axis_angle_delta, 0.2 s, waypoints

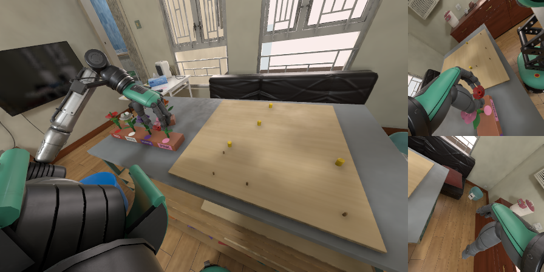R 482 -323 1134, 0 0 -100, 100 0 0, 96, tips 15 -12 123, 21 106 124, 4 106 125, -13 107 122, -28 104 102. L 298 462 986, 2 -2 -100, -49 87 -3, 32, tips 16 -23 125, 24 -70 126, 6 -69 125, -10 -41 62, -21 -40 56. Base. Head 45 30. Camera 165 64 1215, 48 61 -62, 69 -71 -16

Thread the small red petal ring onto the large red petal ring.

right position: 0.0 0.0 0.0
left position: -1.0 4.7 1.5; rotation: 0.02 0.02 1.00 9.5; gripper: 1.7; thumb: 0.1 -0.5 -0.1; index: 0.0 0.3 -0.1; middle: 0.0 0.2 0.0; ring: 0.0 0.1 0.1; little: 0.0 0.0 0.0
base: 0.0 0.0 0.0
